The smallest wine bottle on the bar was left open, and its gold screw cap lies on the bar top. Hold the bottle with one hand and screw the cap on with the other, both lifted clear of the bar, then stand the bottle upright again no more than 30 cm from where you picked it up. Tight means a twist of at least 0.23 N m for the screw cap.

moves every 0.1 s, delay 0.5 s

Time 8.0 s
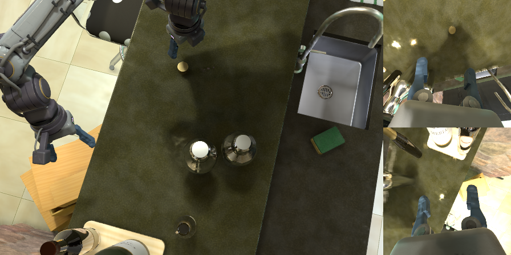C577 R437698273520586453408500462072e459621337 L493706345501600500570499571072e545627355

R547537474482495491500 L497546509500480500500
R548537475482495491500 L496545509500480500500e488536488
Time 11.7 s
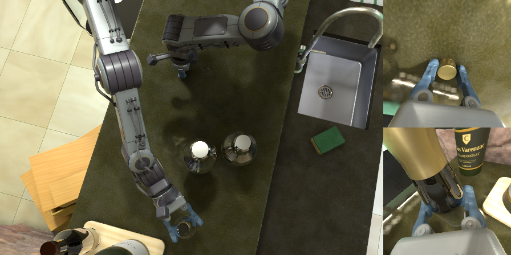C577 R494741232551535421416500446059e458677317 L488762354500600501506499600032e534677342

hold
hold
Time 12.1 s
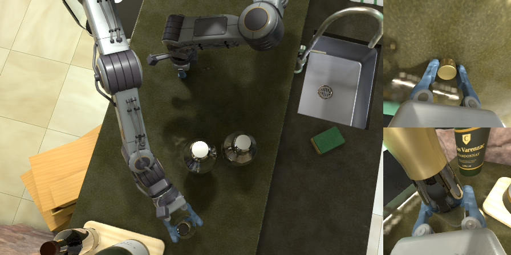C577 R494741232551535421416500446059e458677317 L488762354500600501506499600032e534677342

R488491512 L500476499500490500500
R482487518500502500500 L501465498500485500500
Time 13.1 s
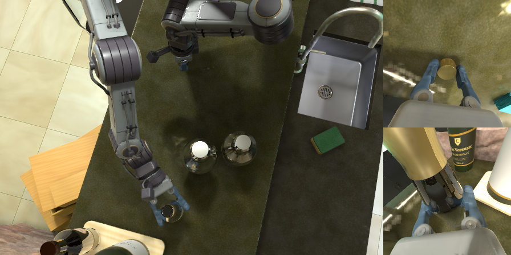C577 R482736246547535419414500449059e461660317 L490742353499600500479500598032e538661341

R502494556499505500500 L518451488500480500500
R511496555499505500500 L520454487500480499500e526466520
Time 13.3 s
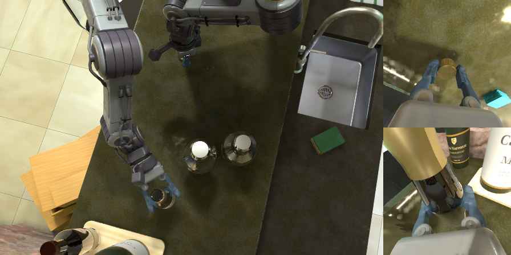C577 R477734255545535418413500452059e462656319 L491732352499600500467500595032e540651343

R522498553500505499500 L523457487500480499500e526469522
R531498550500505499500 L524459486501479500500e525473522
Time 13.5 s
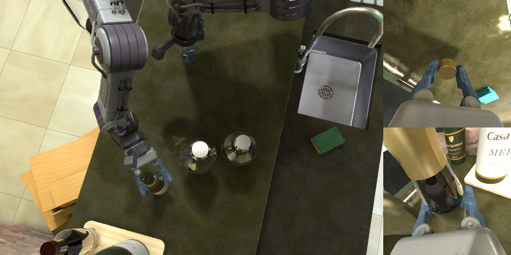C577 R473733267542536417411500455059e466654320 L494720350499600500453500588032e544643345

R541497545500504499500 L526463485501479500500e525477522
R547496540500504500500 L527466483500480500500e522478523
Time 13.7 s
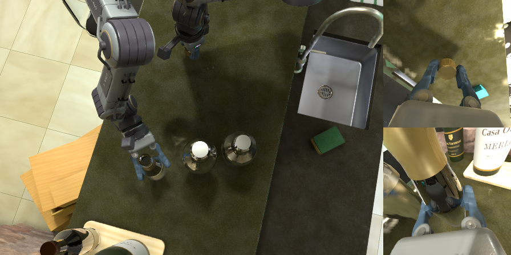C577 R472732275540535416410500457059e469653322 L497714348499600500445500584032e549637348

R550496536500504500500 L529470483500480499500e520482522
R551496533500504499500 L530474483500480499500e518483522
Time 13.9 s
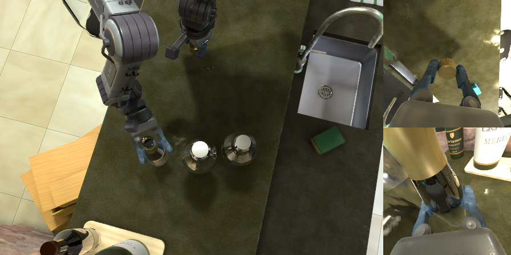C577 R475732284537535414408499460059e467651322 L500706346500600500436500577032e553631352

R553497531500503499500 L531478483500480500500e516486521
R554497530500503499500 L531482482500480500500e515490518
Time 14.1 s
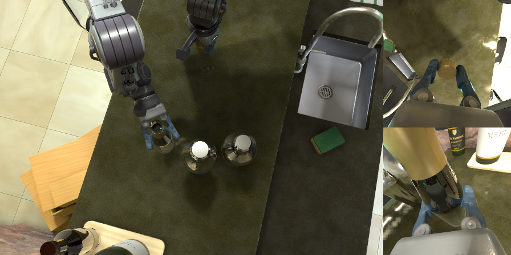C577 R481732293535535413407500463059e459651318 L505700344499600500426499568032e558627356

R555498530500503500500 L531487482500480500500
R556498530500503500500 L531491483500480499500e512496511
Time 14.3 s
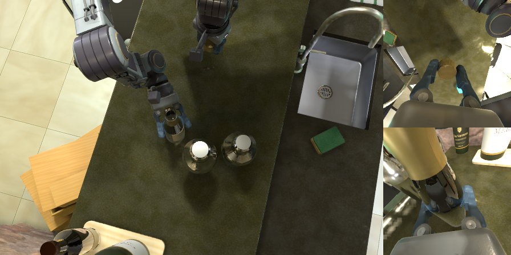C577 R492731301532535412406499466059e452658315 L511693340500600500417499556032e562623360

R555499529500503500500 L530497484500480499500e510496510
R553499528500503499500 L528502485500480499500e509499507
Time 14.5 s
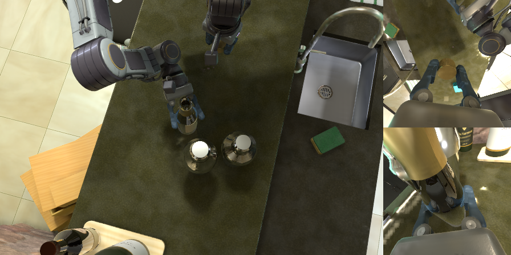C577 R499731305531535412406500467059e453666315 L515690338500600500412499548032e565621363

R546499525500503499500 L523507488499481500500
R539498522 L517510490499483500500
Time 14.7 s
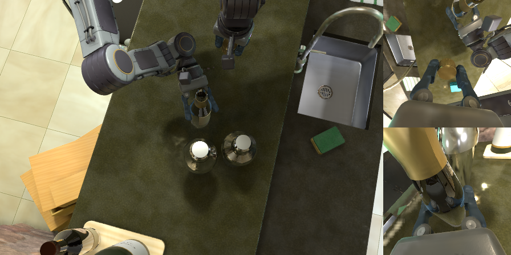C577 R508731310529535411405499469059e457674316 L520688335499600501407499537032e567620366

R528498516500501500500 L511510494500488500500
R519498511 L506507497500493500500
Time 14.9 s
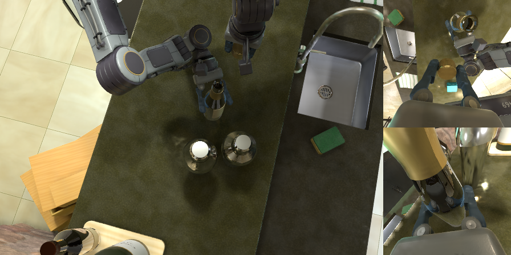C577 R517731315527535410404499471059e463680319 L526687332499600501403499526032e569619368

R510499505 L502504499500496500500
R505499503
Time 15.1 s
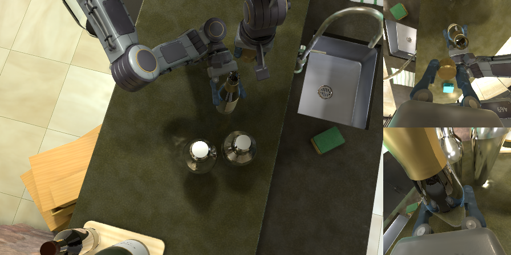C577 R526731320525535410404500473059e469685323 L530687330499600501401499514032e571620369

L500501499
hold
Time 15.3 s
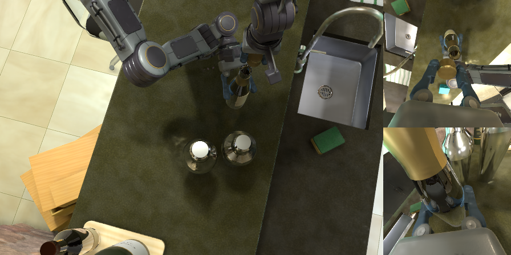C577 R531731323524535409403500474059e472688327 L532689329499600500400499505032e572621368

hold
L500500500
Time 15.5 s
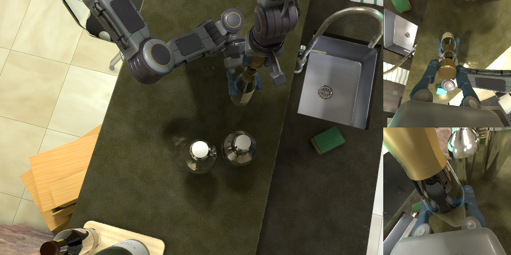C577 R534731324524535409403500474059e474689328 L533690328499600500400499503032e573621368

hold
hold
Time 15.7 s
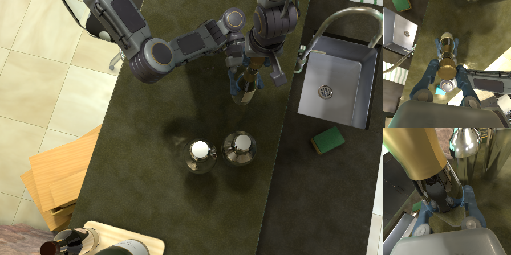C577 R534731324524535409403500474059e474689329 L533690328499600500400499502032e573621368

L500501500
L500503500
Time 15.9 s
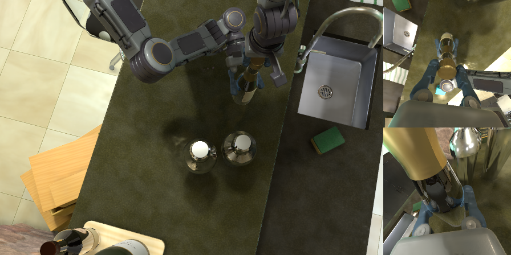C577 R534731324524535409403500474059e474689329 L533690328499600500400499502032e573621368

L500505500
L500506500
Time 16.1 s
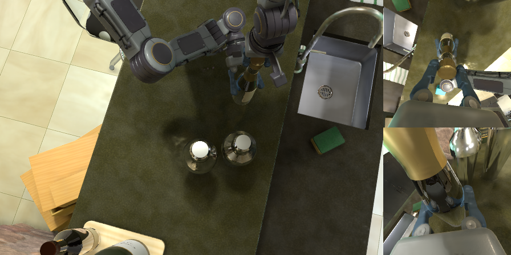C577 R534731324524535409403500474059e474689329 L533691328499600500400499502032e573621368

L500507500
L500507500
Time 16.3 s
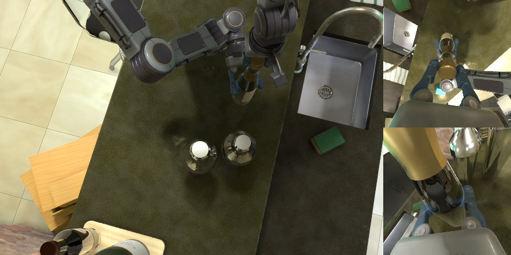C577 R534731324524535409403500474059e474689329 L533691328499600500400499502032e573622368

L500507500
L500507500
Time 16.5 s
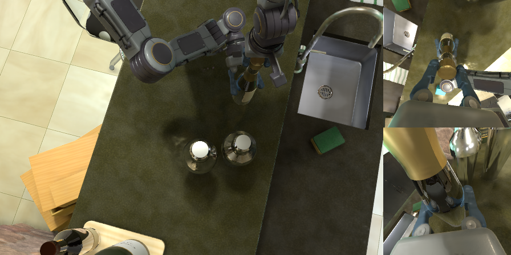C577 R534731324524535409403500474059e474689329 L533691328499600500400499502032e573622367

L500507500
L500506500
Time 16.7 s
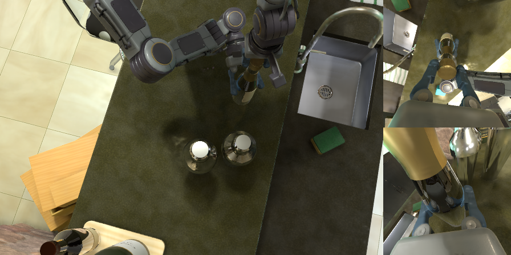C577 R534731324524535409403500474059e474689329 L533693328499600500400499502032e573622367

L500506500
L500506500
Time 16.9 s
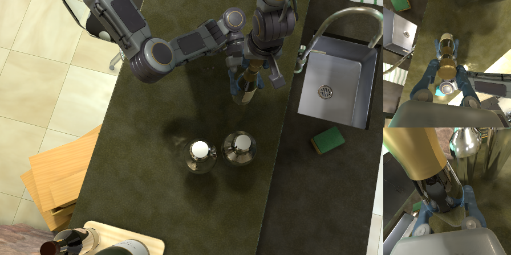C577 R534731324524535409403500474059e474689329 L533694328499600500400499502032e573623366

L500507500
L500507500
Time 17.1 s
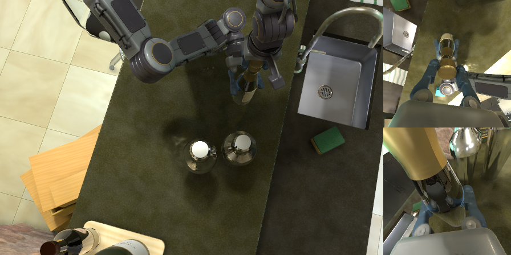C577 R534731324524535409403500474059e474689329 L533695328499600500400499502032e573623366

L500505500
L500503499
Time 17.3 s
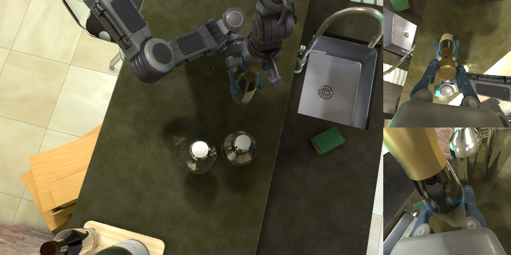C577 R534731324524535409403500474059e474689329 L533696328499600500400499502032e573624365

L500499500
hold
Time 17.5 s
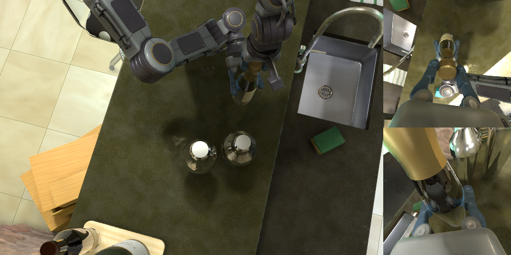C577 R534731324524535409403500474059e474689329 L533697328499600500400499502032e574624365

hold
hold
